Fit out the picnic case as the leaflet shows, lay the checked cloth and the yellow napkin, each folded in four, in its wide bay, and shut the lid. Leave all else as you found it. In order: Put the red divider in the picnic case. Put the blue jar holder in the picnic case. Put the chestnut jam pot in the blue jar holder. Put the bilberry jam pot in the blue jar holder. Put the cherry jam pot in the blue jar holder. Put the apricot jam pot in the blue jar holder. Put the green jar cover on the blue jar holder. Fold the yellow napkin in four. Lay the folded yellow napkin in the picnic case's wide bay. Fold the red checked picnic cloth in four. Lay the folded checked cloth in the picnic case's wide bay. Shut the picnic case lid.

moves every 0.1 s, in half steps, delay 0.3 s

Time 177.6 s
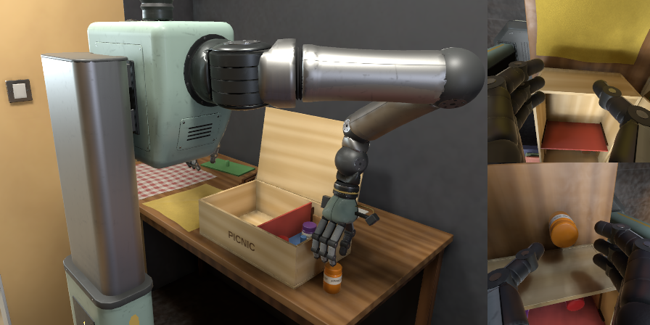C519 R556633470487598488428482433061t500460645i523539647m500539647r477539647e586521422 L467604566500600500573500568059t500540645i523463647m500463647r477462646e409505599

R499524499
hold
hold
Rt500502500i500498500m500498500r500498500
Rt500505500i500495500m500495500r500495500
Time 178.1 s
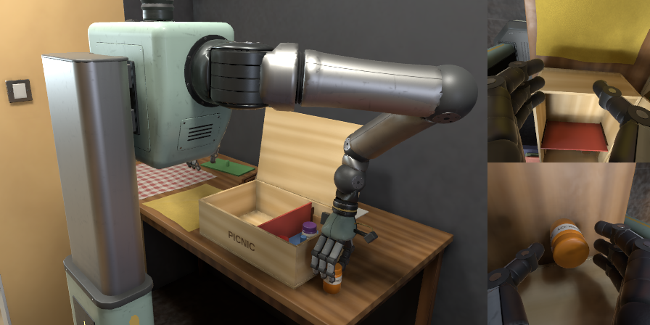C519 R556642470488598488428483433061t500460645i523539647m500539647r477539647e586526424 L467604566500600500573500568059t500540645i523463647m500463647r477462646e409505599

hold
Rt500505500i500495500m500495500r500495500
Rt500505500i500495500m500495500r500495500
Rt500505500i500495500m500495500r500495500
Rt500505500i500495500m500495500r500495500
Rt500505500i500495500m500495500r500495500
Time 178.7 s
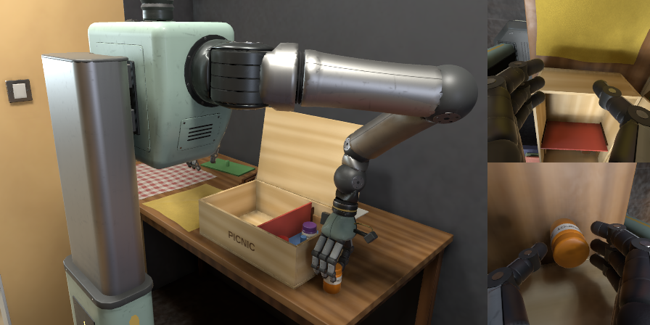C519 R556642470488598488428483433051t500465645i523533647m500533647r477533647e586526424 L467604566500600500573500568059t500540645i523463647m500463647r477462646e409505599

Rt500505500i500495500m500494500r500495500
Rt500505500i500495500m500494500r500495500
Rt500501500i500495500m500500499r500495500
Ri500495500m500500499r500495500
Ri500495500r500495500
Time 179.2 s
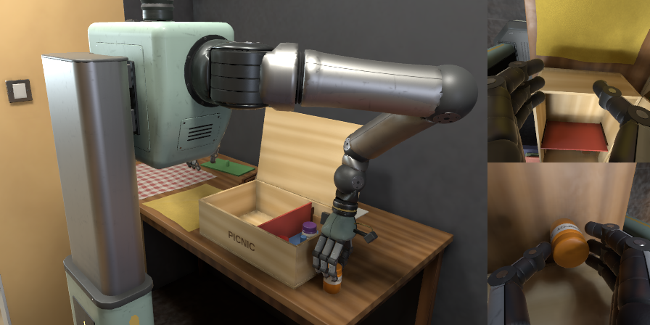C519 R556642470488598488428483433040t500470645i523526647m500528647r477526647e586526424 L467604565500600500573500568059t500540645i523463647m500463647r477462646e409505599

Ri500495500r500495500
Ri500495500r500495500
Ri500495500r500495500
Ri500495500r500495500
Ri500500499r500495500
